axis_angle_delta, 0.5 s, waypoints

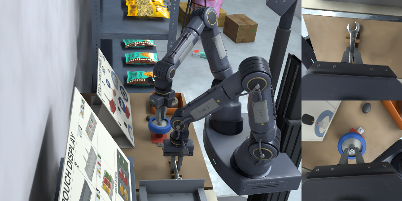R 394 -81 101, 0 0 -100, -80 -59 0, 21. L 377 149 23, 0 0 -100, 99 -11 0, 13. Camera 742 1247 1025, -19 -83 -52, -98 19 6

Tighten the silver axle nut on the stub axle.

right position: 0.0 0.0 0.0; rotation: 0.00 0.00 1.00 65.9
left position: 0.0 0.0 0.0; gripper: 0.0
